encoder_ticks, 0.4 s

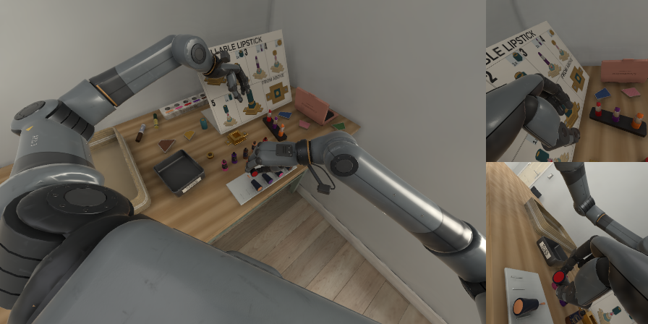R joints 40 47 -46 131 94 -48 -42, 378 94 90, 3 50 -87, -31 83 47, 7, tips 16 30 123, 25 62 125, 6 45 65, -13 41 58. L joints 42 75 -31 91 -90 53 -152, 630 232 155, 5 -44 -90, -100 -1 -5, 33, tips 17 -22 123, 26 -72 124, 6 -71 124, -13 -40 67. Torso joints 546. Base. Head 22 54. Camera 118 27 491, 55 22 -81, 37 -93 0
2497,2577,1521,3536,3121,1505,1575,7,16,30,123,25,62,125,6,45,65,-13,41,58,2522,2902,1695,3083,1019,2649,314,33,17,-22,123,26,-72,124,6,-71,124,-13,-40,67,546,0,0,2048,2294,2663

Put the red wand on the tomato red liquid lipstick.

2483,2583,1540,3522,3021,1588,1891,0,18,36,122,24,57,123,6,45,65,-13,42,58,2522,2902,1695,3083,1019,2649,314,33,17,-22,123,26,-72,124,6,-71,124,-13,-40,67,546,0,0,2048,2295,2663
